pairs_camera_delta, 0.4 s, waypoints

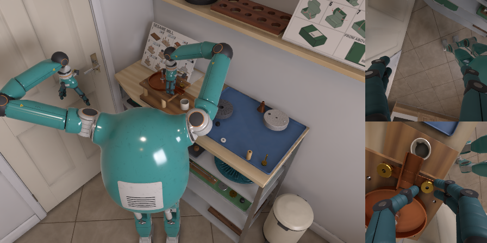R -59 -180 1605, 0 69 73, -27 70 -66, 27, tips 0 -22 145, 12 22 147, -12 22 146. L -538 -111 1426, 1 69 73, 93 26 -26, 126, tips 0 75 145, 12 -74 147, -12 -74 147. Base. Camera 1198, 0 -69 -73

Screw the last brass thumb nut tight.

R: position x=-3 y=+0 z=+1 rotation rx=-0.1 ry=-37.2 rz=-39.4 grip=+2 thumb thumb_x=+0 thumb_y=-1 thumb_z=+1 index index_x=+0 index_y=+0 index_z=+0 middle middle_x=+0 middle_y=+1 middle_z=+0 | L: position x=+0 y=+0 z=+0 | base forward=+0 left=+0 turn_left=+0.0
